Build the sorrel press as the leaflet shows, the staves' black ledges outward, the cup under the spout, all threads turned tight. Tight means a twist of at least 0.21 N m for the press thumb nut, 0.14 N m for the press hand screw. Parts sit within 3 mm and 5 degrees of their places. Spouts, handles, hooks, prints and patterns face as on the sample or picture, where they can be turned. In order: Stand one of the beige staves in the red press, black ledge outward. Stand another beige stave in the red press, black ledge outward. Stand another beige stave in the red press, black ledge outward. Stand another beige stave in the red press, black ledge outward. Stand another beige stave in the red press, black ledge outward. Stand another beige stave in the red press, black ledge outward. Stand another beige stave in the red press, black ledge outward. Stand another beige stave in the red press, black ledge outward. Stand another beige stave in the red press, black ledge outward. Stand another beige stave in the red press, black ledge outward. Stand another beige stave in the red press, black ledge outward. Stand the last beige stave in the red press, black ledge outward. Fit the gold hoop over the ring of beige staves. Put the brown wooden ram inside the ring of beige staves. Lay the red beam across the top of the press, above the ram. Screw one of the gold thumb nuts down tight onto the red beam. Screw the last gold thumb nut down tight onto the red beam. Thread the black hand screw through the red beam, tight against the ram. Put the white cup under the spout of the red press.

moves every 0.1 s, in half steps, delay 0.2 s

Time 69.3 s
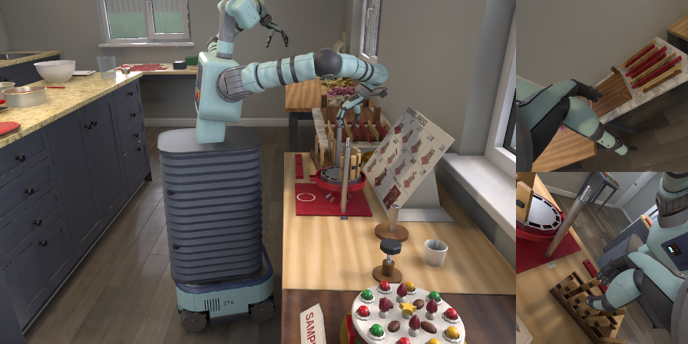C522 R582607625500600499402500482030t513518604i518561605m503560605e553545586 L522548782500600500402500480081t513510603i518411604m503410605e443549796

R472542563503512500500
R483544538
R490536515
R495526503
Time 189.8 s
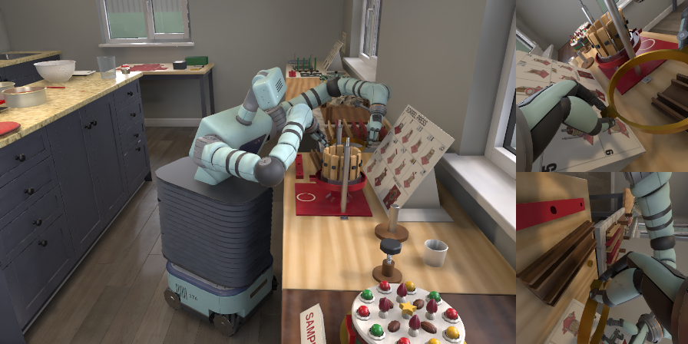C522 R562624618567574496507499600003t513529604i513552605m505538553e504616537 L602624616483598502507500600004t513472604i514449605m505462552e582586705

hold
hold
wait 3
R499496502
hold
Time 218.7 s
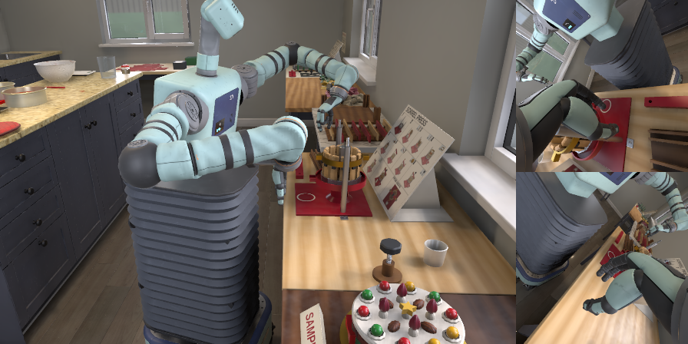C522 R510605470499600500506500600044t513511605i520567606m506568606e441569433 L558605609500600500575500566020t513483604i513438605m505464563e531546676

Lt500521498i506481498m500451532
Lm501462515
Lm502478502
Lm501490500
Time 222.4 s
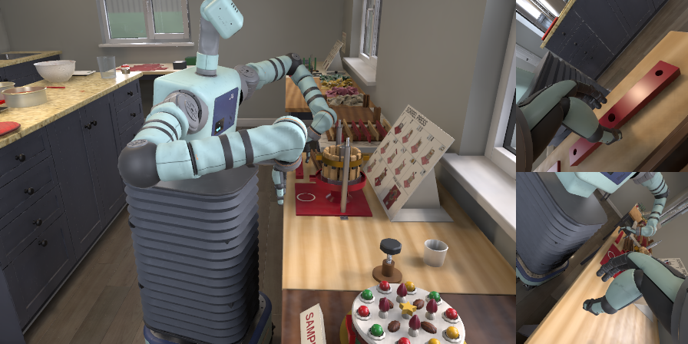C522 R510605470500600500506500600044t513511605i520567606m506568606e441568433 L538648637500600500600500493047t513491605i520431605m505431605e531558678

Lt500496500i500505500m500505500
L497498500t500496500i500505500m500505500
Lt500496500i500505500m500505500
Lt500495500i500505500m500505500
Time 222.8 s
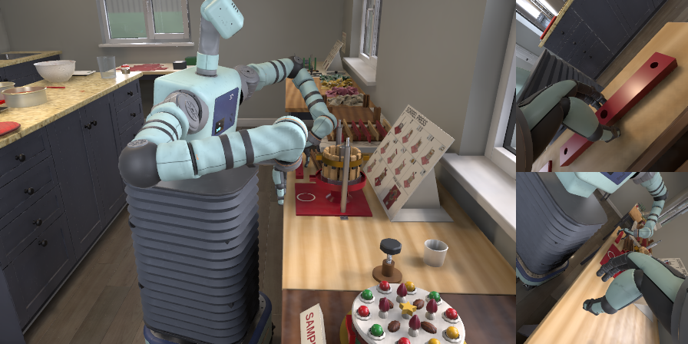C522 R510605470499600500506500600044t513511605i520567606m506568606e441568433 L538652637500600500600500493037t513487605i520437605m505437605e533560677

Lt500495500i500499500m500499500
Lt500494500i500498500m500498500
Lt500494500
Lt500497499i500502500m500501500
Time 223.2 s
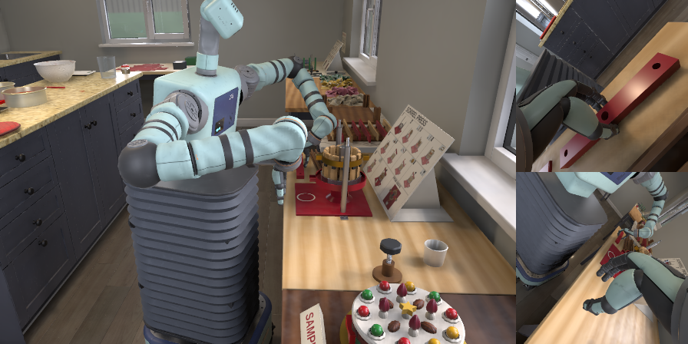C522 R510605470499600500506500600044t513511605i520567606m506568606e441568433 L538652637500600500600500493030t513483605i520441605m505441605e533560677

Lt500491498i499506499m500505499
Lt501484495i499509498m500508497
Lt501480494i499510498m500509497
hold
L499494502m500509497
L499480502
L498458499i499510497
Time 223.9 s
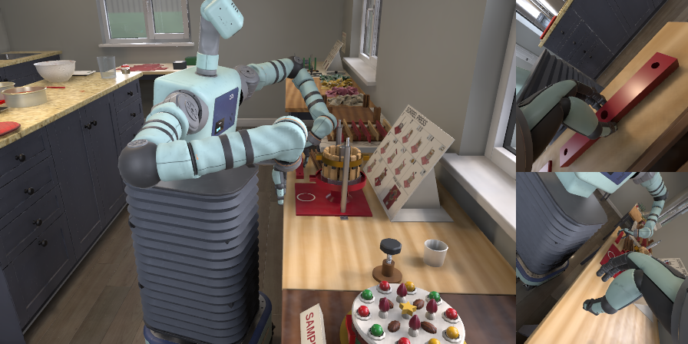C522 R510605470499600500506500600044t513511605i520567606m506568606e441568433 L538652637500600500600500493025t513479604i520442605m505442605e533560677

L498430487
L498404475
L497396455
L499398435
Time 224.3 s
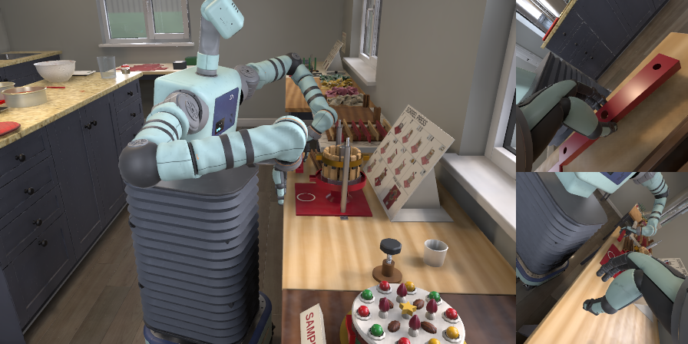C522 R510605470499600500506500600044t513511605i520567606m506568606e441568433 L538644636500600500600500493025t513479604i520442605m506442605e530556679

L503404420
L507410413
L510416410e549486447
L514420406t503481495
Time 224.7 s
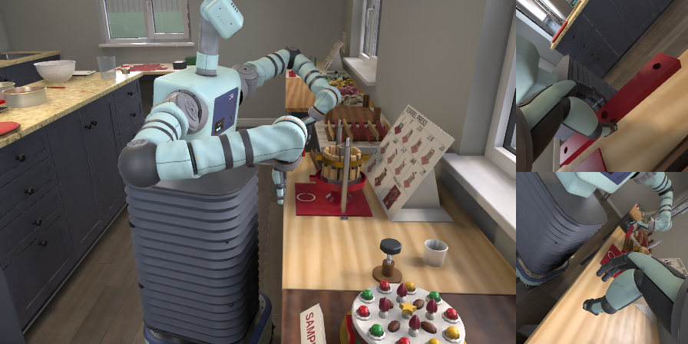C522 R510605470499600500506500600044t513511605i520567606m506568606e441568433 L539622622501600500600499493025t512479604i520442605m506442605e531550677

L521424404
L528428402
L535432403
L542436404
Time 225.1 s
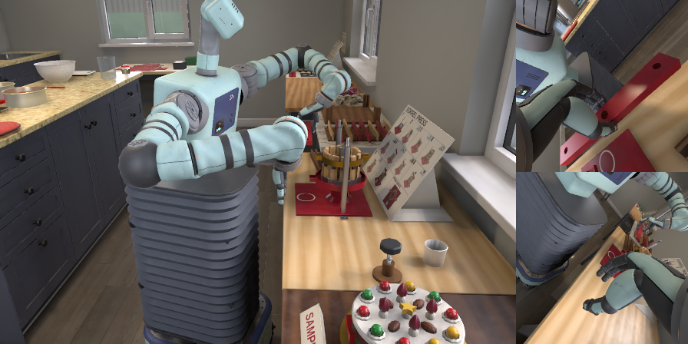C522 R510605470499600500506500600044t513511605i520567606m506568606e441568433 L542605602500600500600500493025t513479604i520442605m506442605e543547664

L551442406
L555446410
L556454418
L552466431
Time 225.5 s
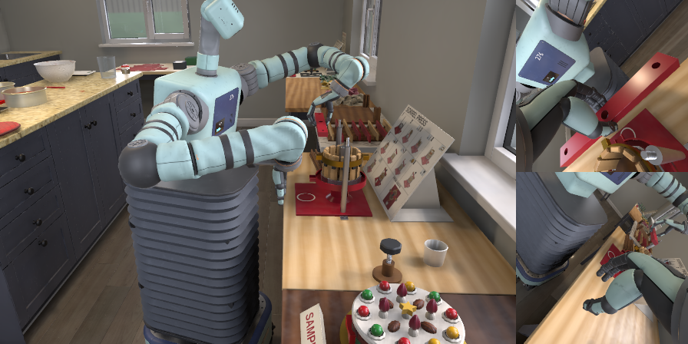C522 R510605470499600500506500600044t513511605i520567606m506568606e441568433 L552591580499600501600501493025t513479605i520442605m506442605e553544644

L545480449
L533492465
L519508482
L508516497
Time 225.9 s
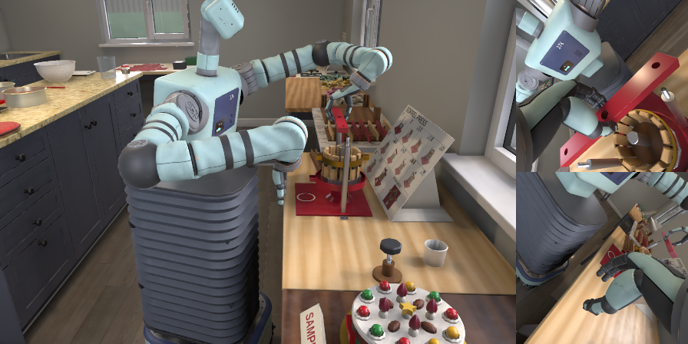C522 R510605470499600500506500600044t513511605i520567606m506568606e441568433 L563584564499600500600501493025t513479605i520442605m506442605e556540625

L502510504
L499502504
hold
hold
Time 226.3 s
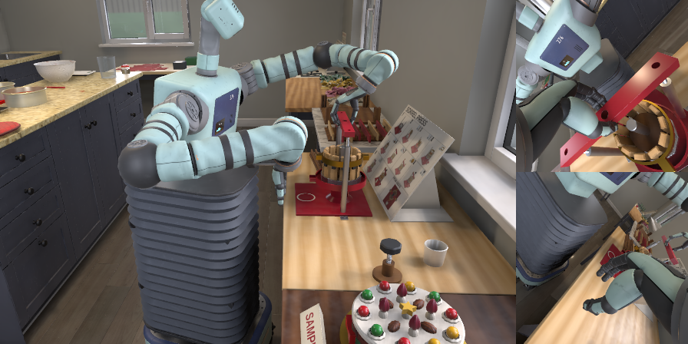C522 R510605470499600500506500600044t513511605i520567606m506568606e441568433 L566587561500600500600500493025t513479605i520442605m506442605e556542621

hold
hold
hold
L498496506
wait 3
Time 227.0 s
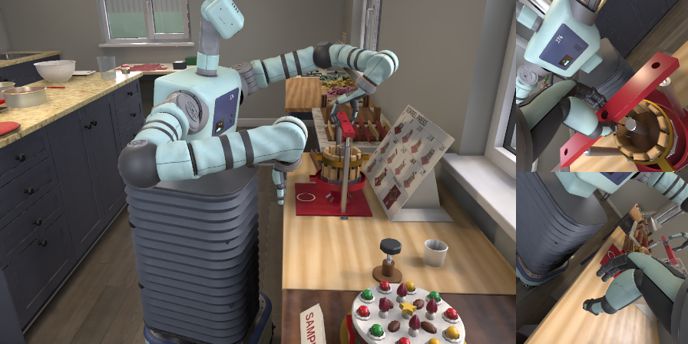C522 R510605470499600500506500600044t513511605i520567606m506568606e441568433 L566587562500600500600500493025t513479605i520442605m506442605e556542622

L497498503
L495504503501500498500
L495506503
L495506503
L497506503
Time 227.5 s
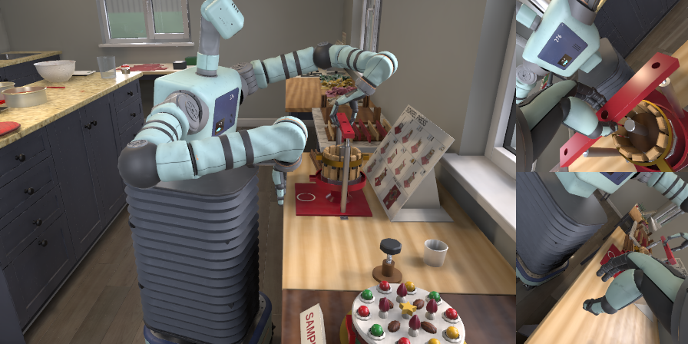C522 R510605470499600500506500600044t513511605i520567606m506568606e441568433 L565588562500600501600500493025t513479605i520442605m506442605e556542622

L497506503
L497508503
L497508503
L499506502
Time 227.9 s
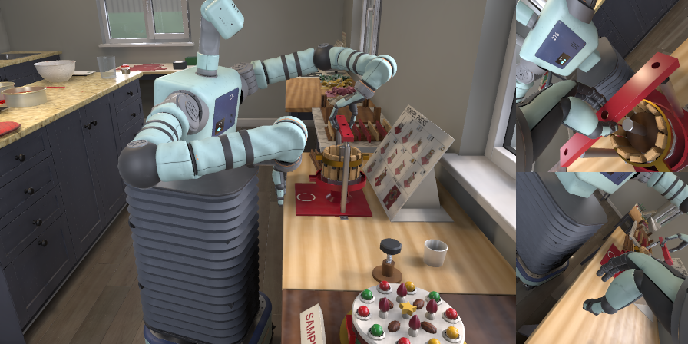C522 R510605470499600500506500600044t513511605i520567606m506568606e441568433 L565590562501600501600499493025t513479605i520442605m506442605e557544622

L499506502
L497506503
L497506503
L497506503
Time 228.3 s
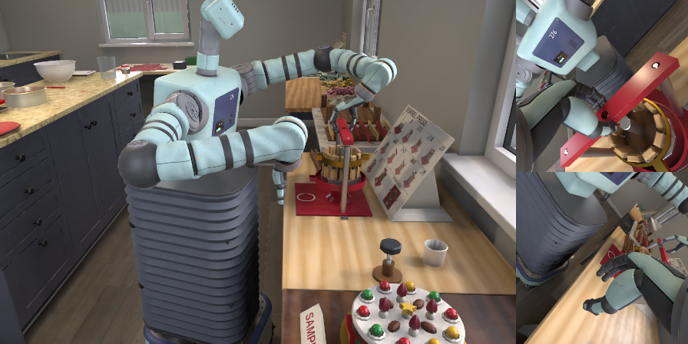C522 R510605470499600500506500600044t513511605i520567606m506568606e441568433 L565593562501600501600500493025t513479605i520442605m506442605e557545622

L497508503
L497504503
hold
hold
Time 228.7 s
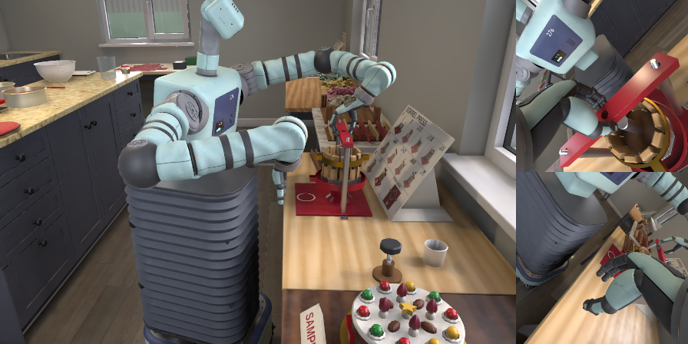C522 R510605470500600500506500600044t513511605i520567606m506568606e441568433 L565595562500600501600500493025t513479605i520442605m506442605e557546622

L497498503t501490498i499505499m499504499
L497496503t500499500i500501500m500501500
L499494502t500501500i500499500m500499500
L499492502t500501500i500498500m500498500
L497480503t500502500i500498500m500498500
L497466503t500502500i500497500m500497500
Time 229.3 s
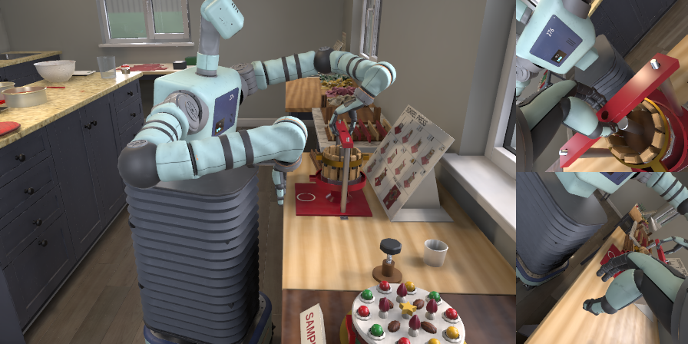C522 R510605470500600500506500600044t513511605i520567606m506568606e441568433 L565595562501600501600499493028t513481605i520441605m506441605e557546622

L497450503t500508500i500492500m500492500
L499440507t500510500i500490500m500490500
L503448521m500493500
L508466542500502500500
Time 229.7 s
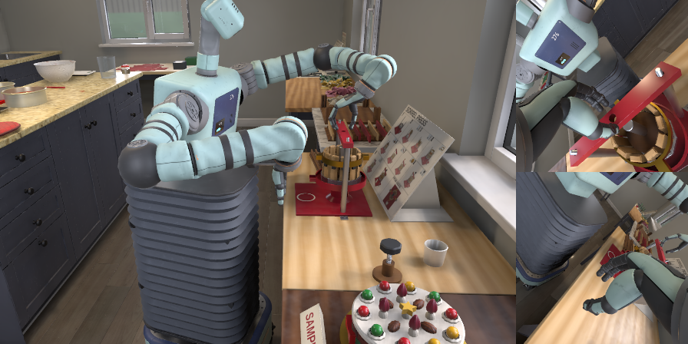C522 R510605470500600500506500600044t513511605i520567606m506568606e441568433 L565588562501600501600499493035t513484605i520437606m506437605e556543622

L517488571500508500500m500499500
L525506596500516500500
L525520607500524500500
L527528612500530500500
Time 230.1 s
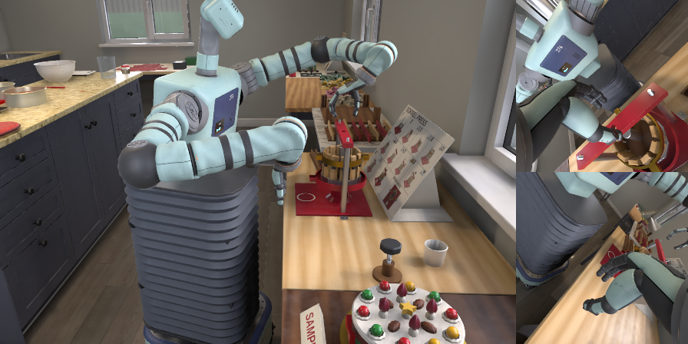C522 R510605470500600500506500600044t513511605i520567606m506568606e441568433 L568581571501600500600499491050t513492605i520429605m506430605e554537628

L527536612500534500500
L526540610501536498500
L525544607503536500500
L525548607503536500500
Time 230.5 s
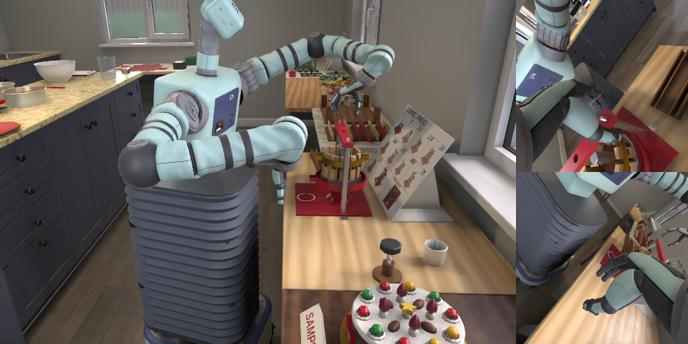C522 R510605470500600500506500600044t513511605i520567606m506568606e441568433 L574587594501600499595499470050t513492605i520429605m506430605e551535641

L527552606501536498500
L527554603501536498500
L525558602501534498500
L524562601501534498500
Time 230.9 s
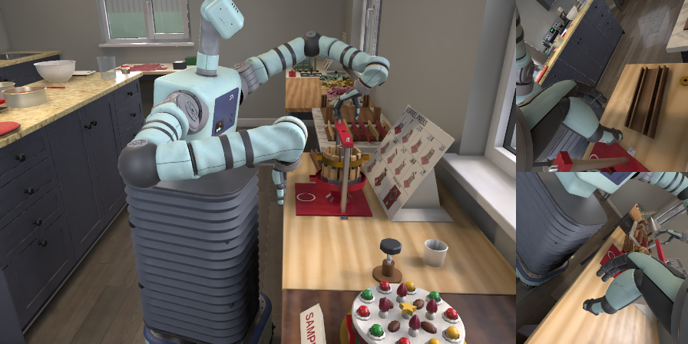C522 R510605470500600500506500600044t513511605i520567606m506568606e441568433 L580598617500600499584499446051t513492605i520429605m506430605e547535650

L523564598501536498500
L525570593501536498500
L523576589501536498500
L521582582501534498500
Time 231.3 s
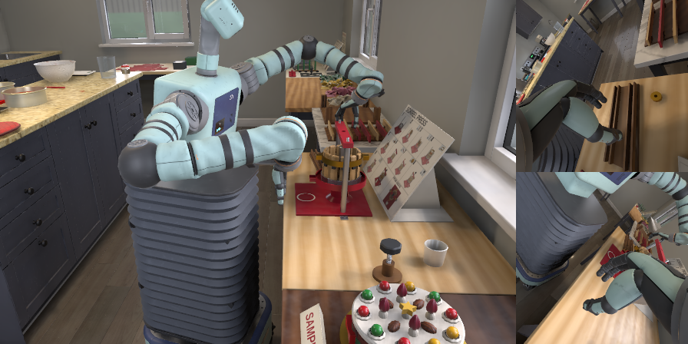C522 R510605470500600500506500600044t513511605i520567606m506568606e441568433 L585612639500600499568499426051t513492605i520429605m506430605e544539658

L517586568501526498500
L512584553501518498500
L508576534501512498500
L504564517
